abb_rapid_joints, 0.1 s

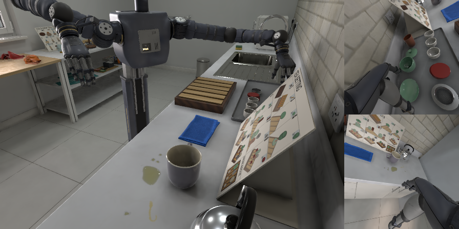R joints 34 123 -31 129 101 -45 26, 388 -412 1125, 0 0 -100, 100 0 0, 96, tips 15 -12 123, 21 106 124, 4 106 125, -13 107 122, -28 104 102. L joints 69 65 -62 67 99 -64 -34, 613 465 1001, 0 -2 -100, -86 50 -1, 96, tips 15 10 124, 24 -100 126, 7 -105 125, -10 -41 66, -21 -39 60. Torso joints 716. Base. Camera 1137 -576 1364, -71 51 -48, 58 82 0
T_ROB_R: MoveAbsJ [34.3,123.2,-30.7,129.1,100.5,-44.9,26.2], vmax, fine, tool0;
T_ROB_R: g_MoveTo 96.0;
T_ROB_R: Set_thumb [14.9,-12.0,123.1];
T_ROB_R: Set_index [21.1,105.6,124.2];
T_ROB_R: Set_middle [3.9,106.3,125.3];
T_ROB_R: Set_ring [-12.5,106.7,121.6];
T_ROB_R: Set_little [-28.2,104.4,102.2];
T_ROB_L: MoveAbsJ [69.4,64.6,-61.6,67.5,98.8,-63.9,-33.6], vmax, fine, tool0;
T_ROB_L: g_MoveTo 96.0;
T_ROB_L: Set_thumb [14.7,10.5,123.5];
T_ROB_L: Set_index [23.6,-100.1,126.1];
T_ROB_L: Set_middle [6.7,-104.6,125.2];
T_ROB_L: Set_ring [-10.0,-40.6,66.1];
T_ROB_L: Set_little [-21.2,-38.7,60.0];
Set_torso [715.6];
Set_base [0.0,0.0,0.0];

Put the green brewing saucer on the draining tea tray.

T_ROB_R: MoveAbsJ [34.5,123.4,-30.8,129.3,100.7,-44.9,26.1], vmax, fine, tool0;
T_ROB_L: MoveAbsJ [66.7,60.2,-61.3,59.8,98.6,-60.8,-39.0], vmax, fine, tool0;
T_ROB_L: Set_thumb [14.8,11.1,123.6];
T_ROB_L: Set_index [23.7,-103.8,125.3];
T_ROB_L: Set_middle [6.7,-104.7,125.2];
T_ROB_L: Set_ring [-10.0,-40.7,66.1];
T_ROB_L: Set_little [-21.0,-38.6,60.0];
Set_base [0.2,0.0,0.0];
